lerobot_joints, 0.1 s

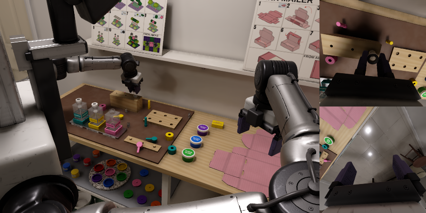R joints 108 36 -93 89 105 -98 54, 560 -187 327, 0 0 -100, 0 -100 0, 94. L joints 82 71 -88 81 75 -73 48, 558 579 133, 25 17 -95, 57 -82 0, 27. Torso joints 341. Base. Camera 70 -513 728, 44 74 -51, 87 -50 1
{"right_j1.pos": 108.5, "right_j2.pos": 35.9, "right_j3.pos": -93.5, "right_j4.pos": 89.1, "right_j5.pos": 104.8, "right_j6.pos": -97.6, "right_j7.pos": 53.7, "right_grip.pos": 100, "left_j1.pos": 82.4, "left_j2.pos": 70.9, "left_j3.pos": -87.9, "left_j4.pos": 81.4, "left_j5.pos": 75.5, "left_j6.pos": -72.6, "left_j7.pos": 47.9, "left_grip.pos": 29, "t1.pos": 340.5, "forward.pos": 0.0, "left.pos": 0.0, "turn_left.pos": 0.0}

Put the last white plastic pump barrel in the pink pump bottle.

{"right_j1.pos": 108.5, "right_j2.pos": 35.9, "right_j3.pos": -93.5, "right_j4.pos": 89.1, "right_j5.pos": 104.8, "right_j6.pos": -97.6, "right_j7.pos": 53.7, "right_grip.pos": 100, "left_j1.pos": 82.4, "left_j2.pos": 70.9, "left_j3.pos": -87.9, "left_j4.pos": 81.3, "left_j5.pos": 75.4, "left_j6.pos": -72.7, "left_j7.pos": 47.9, "left_grip.pos": 23, "t1.pos": 340.5, "forward.pos": 0.0, "left.pos": 0.1, "turn_left.pos": 0.0}
